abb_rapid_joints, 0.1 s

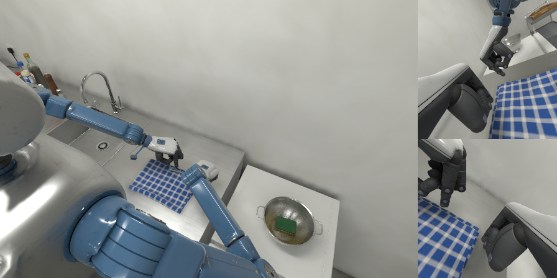R joints 20 38 -53 119 6 -75 63, 600 -123 118, 3 6 -100, 100 0 3, 0, tips 30 62 114, 24 68 177, 9 62 106, -14 57 94, -31 55 85. L joints 65 47 -104 109 42 -13 25, 612 35 148, 10 -29 -95, -45 84 -30, 0, tips 30 -62 114, 24 -68 177, 9 -62 105, -15 -58 94, -31 -55 85. Torso joints 636. Camera -10 -437 1149, 63 29 -72, 45 -89 3
T_ROB_R: MoveAbsJ [20.0,38.2,-53.3,119.2,6.5,-74.8,62.6], vmax, fine, tool0;
T_ROB_R: g_MoveTo 0.0;
T_ROB_R: Set_thumb [30.0,62.4,114.0];
T_ROB_R: Set_index [24.4,67.9,176.8];
T_ROB_R: Set_middle [8.9,61.6,105.6];
T_ROB_R: Set_ring [-14.0,56.8,94.2];
T_ROB_R: Set_little [-31.4,54.9,85.2];
T_ROB_L: MoveAbsJ [65.5,47.1,-104.0,108.6,41.7,-12.7,25.3], vmax, fine, tool0;
T_ROB_L: g_MoveTo 0.0;
T_ROB_L: Set_thumb [30.3,-62.3,114.4];
T_ROB_L: Set_index [24.3,-68.3,177.0];
T_ROB_L: Set_middle [8.6,-61.7,105.3];
T_ROB_L: Set_ring [-14.6,-57.5,94.4];
T_ROB_L: Set_little [-31.2,-54.9,84.6];
Set_torso [636.3];

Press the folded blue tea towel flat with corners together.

T_ROB_R: MoveAbsJ [19.4,38.4,-52.9,118.6,6.6,-72.6,63.1], vmax, fine, tool0;
T_ROB_R: Set_thumb [29.6,63.0,113.9];
T_ROB_R: Set_index [24.3,68.8,176.9];
T_ROB_R: Set_middle [8.8,61.3,106.3];
T_ROB_R: Set_ring [-14.2,56.5,94.5];
T_ROB_R: Set_little [-31.5,55.0,85.2];
T_ROB_L: MoveAbsJ [74.6,42.5,-116.7,103.6,48.4,-0.2,21.6], vmax, fine, tool0;
T_ROB_L: g_MoveTo 0.5;
T_ROB_L: Set_thumb [30.6,-62.6,114.3];
T_ROB_L: Set_index [24.2,-68.2,177.0];
T_ROB_L: Set_ring [-14.6,-57.6,94.3];
T_ROB_L: Set_little [-31.0,-54.9,84.5];
